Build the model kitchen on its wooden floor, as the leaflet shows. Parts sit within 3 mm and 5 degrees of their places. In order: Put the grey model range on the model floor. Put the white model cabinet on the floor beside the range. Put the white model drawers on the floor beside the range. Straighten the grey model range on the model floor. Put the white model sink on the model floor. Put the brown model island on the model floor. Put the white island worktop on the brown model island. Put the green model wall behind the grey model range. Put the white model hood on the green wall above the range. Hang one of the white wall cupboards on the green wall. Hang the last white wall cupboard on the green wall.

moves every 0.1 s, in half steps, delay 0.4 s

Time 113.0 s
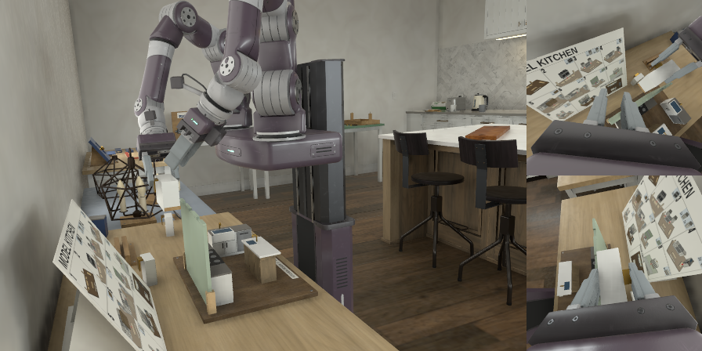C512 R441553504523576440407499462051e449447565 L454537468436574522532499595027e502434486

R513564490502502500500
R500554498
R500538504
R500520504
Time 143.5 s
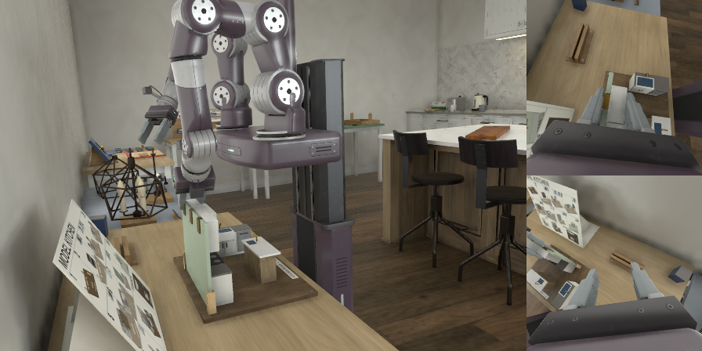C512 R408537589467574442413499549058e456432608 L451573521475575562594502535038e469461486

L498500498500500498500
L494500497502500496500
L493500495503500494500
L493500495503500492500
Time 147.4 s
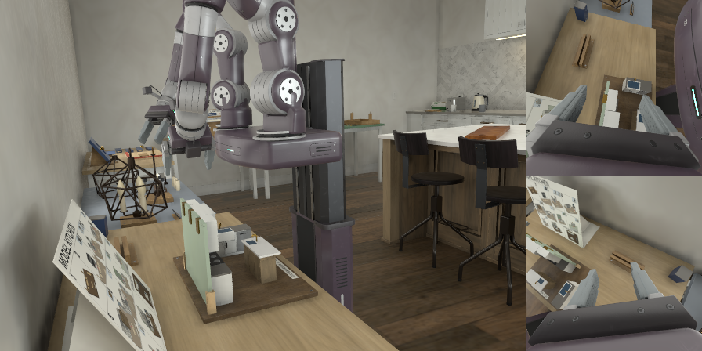C512 R408537589467574442413499549058e456432608 L452548516479575562594497535094e483439491

hold
hold
hold
hold
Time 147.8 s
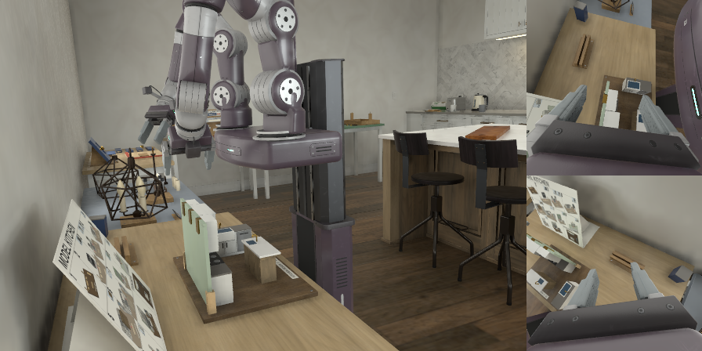C512 R408537589467574442413499549058e456432608 L452548516479575563594497535094e483439491

hold
hold
hold
hold
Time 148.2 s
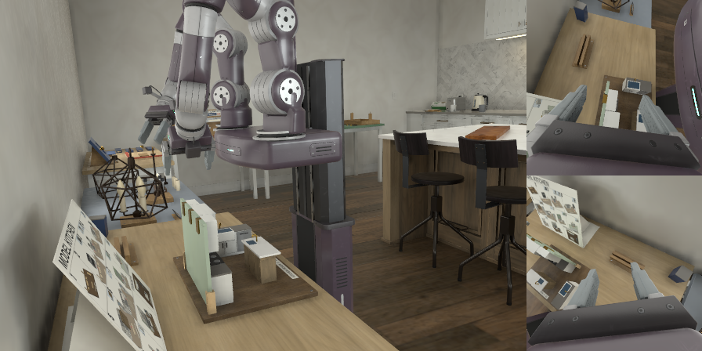C512 R408537589467574442413499549058e456432608 L452548516479575563594497535094e483439491

done
